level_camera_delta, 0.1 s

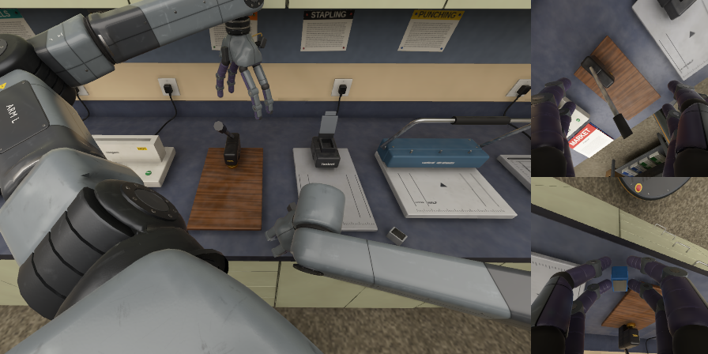R 64 575 292, -11 95 28, -92 0 -39, 22, tips 22 -21 175, 22 21 176, -22 23 177, -22 -23 177. L -66 335 625, 0 100 0, 70 0 -71, 151, tips 22 88 176, 22 -88 176, -22 -88 176, -22 88 176. Camera 1548, 0 73 68, 100 0 0

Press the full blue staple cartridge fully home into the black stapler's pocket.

R523472533497506499501t500500500i500500500m500495499r500505499 L500500500
